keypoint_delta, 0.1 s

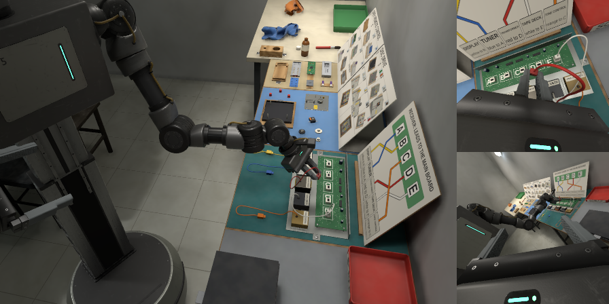R -331 420 413, 63 26 73, 62 39 -68, 110. L 249 847 799, 64 75 -16, -58 34 -74, 14. Base. Camera 1779, -3 68 74, 100 5 0

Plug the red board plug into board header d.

R500500500 L526513483510494511483514499 B500500500
